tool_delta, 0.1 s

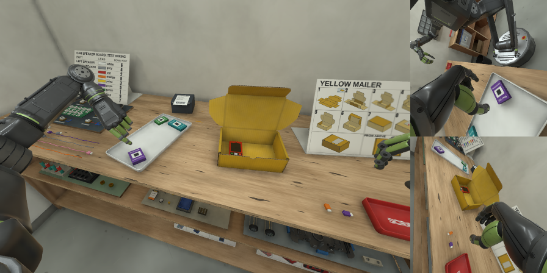R 391 262 206, 2 98 20, -54 -16 83, 37, tips 16 21 125, 20 72 125, 4 72 125, -12 73 122, -27 75 109. L -289 362 451, 27 94 21, -58 -1 81, 43, tips 15 -7 124, 15 -87 126, 6 -43 74, -10 -40 66, -21 -39 59. Base. Head 16 39. Camera 482, 0 63 78, 100 0 0

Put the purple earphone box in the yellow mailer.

R500500500500500500500t500500500m500499500r500500500 L503497521501500502509t500510500i500490500m500499499r500500500l501500500 B500500500
